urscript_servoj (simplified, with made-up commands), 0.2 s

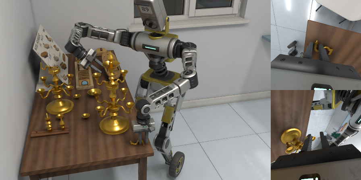R joints 115 52 -112 90 -28 89 144, 393 -173 1047, -42 61 -68, -79 13 60, 28. L joints 84 27 -100 57 -88 76 74, 572 214 804, 0 0 -100, 69 -73 0, 21. Torso joints 362. Base. Camera 1546 768 1743, -74 -45 -50, -52 85 -1
right: servoj([2.0058, 0.9131, -1.9527, 1.5710, -0.4831, 1.5505, 2.5105])
right: rq_move(190)
left: servoj([1.4594, 0.4688, -1.7489, 0.9998, -1.5295, 1.3288, 1.2936])
left: rq_move(207)
set_torso([0.362])
set_base([0.000, 0.000, 0.0000])

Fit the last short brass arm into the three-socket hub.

left: servoj([1.4405, 0.4598, -1.7516, 0.9826, -1.5365, 1.3083, 1.2868])
set_base([0.000, 0.000, 0.0002])
